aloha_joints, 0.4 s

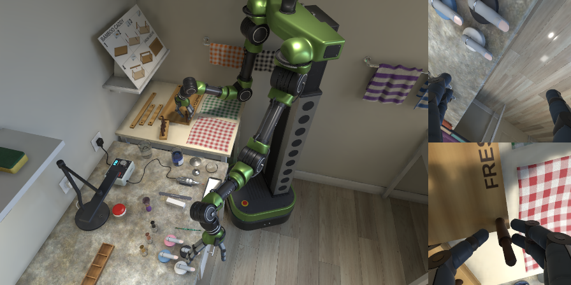R joints -9 1 116 -20 -91 -145, 479 -187 64, -11 7 -99, -84 52 13, 30, tips 0 -24 145, 12 23 147, -12 23 147. L joints 41 34 68 -28 -104 -40, 532 686 73, 33 34 -88, -94 6 -33, 126, tips 0 75 145, 12 -74 147, -12 -74 147. Torso joints 606. Base. Camera 603 1122 1219, -15 -67 -73, -98 22 0
[0.714, 0.596, 1.189, -0.492, -1.823, -0.706, 1.00, 0.000, 0.075, 0.145, 0.012, -0.074, 0.147, -0.012, -0.074, 0.147, -0.150, 0.014, 2.028, -0.356, -1.585, -2.524, 0.24, 0.000, -0.024, 0.145, 0.012, 0.023, 0.147, -0.012, 0.023, 0.147, 0.606, 0.000, 0.000, 0.000]

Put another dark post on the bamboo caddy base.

[0.714, 0.596, 1.188, -0.492, -1.823, -0.706, 1.00, 0.000, 0.075, 0.145, 0.012, -0.074, 0.147, -0.012, -0.074, 0.147, -0.151, 0.041, 2.079, -0.358, -1.657, -2.551, 0.24, 0.000, -0.025, 0.145, 0.012, 0.023, 0.146, -0.012, 0.023, 0.146, 0.606, 0.000, 0.000, 0.000]
